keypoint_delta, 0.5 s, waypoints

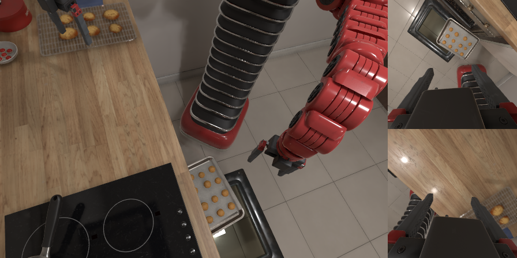R -304 490 524, 0 100 0, -91 0 42, 80. L 255 582 173, 0 100 0, -91 0 42, 80. Camera 1382, 8 90 43, 100 -9 0

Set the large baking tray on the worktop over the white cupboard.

R547591372395485445497486436 L599528454488485484397502491
